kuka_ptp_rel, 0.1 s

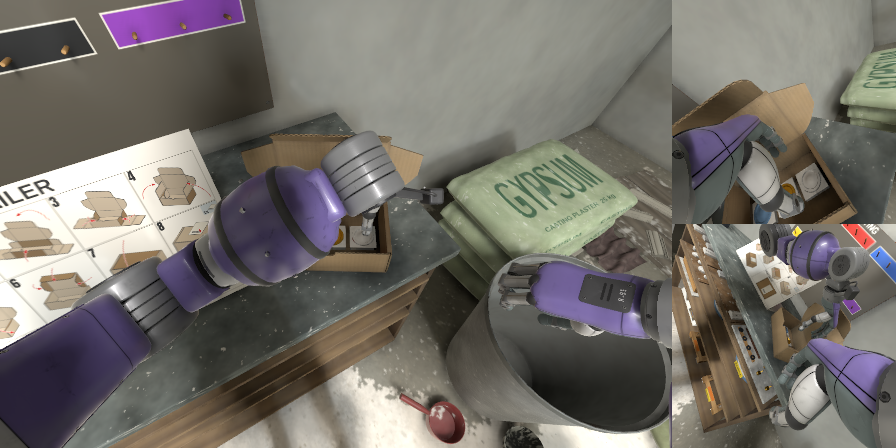R joints -32 52 38 143 75 -53 -44, 288 -275 144, 24 -7 -97, 52 85 7, 33, tips 15 23 124, 21 71 125, 4 71 125, -12 71 121. L joints 64 9 -60 106 10 -97 59, 477 -65 137, 1 -3 -100, -100 7 -1, 65, tips 15 -7 124, 21 -87 126, 4 -87 125, -13 -88 121. Torso joints 461. Base. Head -2 54. Camera 145 -3 558, 58 -2 -81, -3 -100 0

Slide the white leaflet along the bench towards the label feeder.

R: PTP_REL {A1 -0.04, A2 -0.03, A3 0.06, A4 -0.07, A5 0.11, A6 0.01, A7 -0.14}
R: GRIP(33.0)
L: PTP_REL {A1 -0.35, A2 2.58, A3 3.19, A4 4.50, A5 3.99, A6 -0.56, A7 -1.51}
L: GRIP(61.2)
L: SET_thumb({thumb_x -1.0, thumb_y 5.9, thumb_z 0.0})
L: SET_index({index_x 0.0, index_y -4.0, index_z 0.0})
L: SET_middle({middle_x -1.2, middle_y -1.9, middle_z 0.0})
L: SET_ring({ring_x 0.0, ring_y 1.1, ring_z 0.0})
